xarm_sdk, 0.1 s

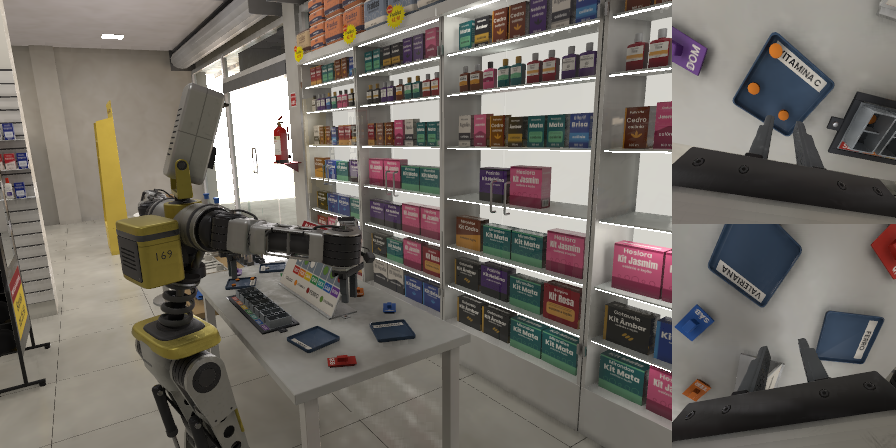R 379 -301 101, 0 0 -100, -97 -25 0, 40. L 356 310 52, -1 0 -100, -26 -97 0, 28. Base. Camera -534 -1210 589, 68 71 -20, 71 -70 -5
right.set_servo_cartesian([378.9, -301.3, 100.6, 179.8, 0.2, -75.3])
right.set_gripper_position(309)
left.set_servo_cartesian([355.6, 309.7, 51.9, 179.9, 0.4, -14.9])
left.set_gripper_position(216)
base.move(0.0, 0.0, 0.0)

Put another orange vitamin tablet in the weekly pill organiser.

right.set_servo_cartesian([379.0, -301.2, 100.6, 179.8, 0.2, -75.3])
left.set_servo_cartesian([355.6, 309.5, 47.5, 180.1, 0.2, -14.9])
base.move(0.1, 0.0, 0.0)
